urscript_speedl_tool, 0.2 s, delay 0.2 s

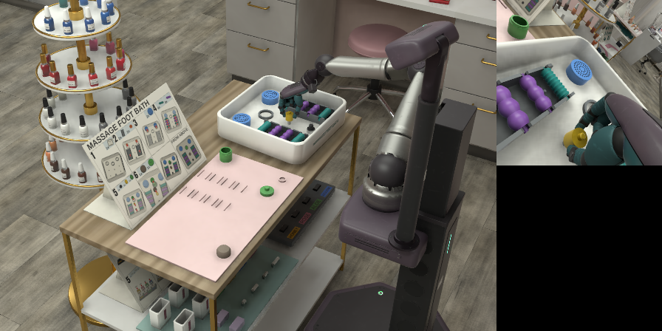R 151 1402 2181, 0 100 0, -97 0 23, 10, tips 15 30 124, 15 65 125, 7 45 62, -10 42 56, -22 41 51. Base. Camera 1474, 0 60 80, 100 0 0

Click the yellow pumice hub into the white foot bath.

speedl(in_tool([0.002, 0.002, 0.026, 0.00, 0.00, 0.00]), a=5)
rq_move(255)
set_thumb([0.000, 0.000, 0.000])
set_index([0.000, 0.000, 0.000])
set_middle([0.000, 0.000, 0.000])
set_ring([0.000, 0.000, 0.000])
set_little([0.000, 0.000, 0.000])
set_base([0.000, 0.000, 0.00])
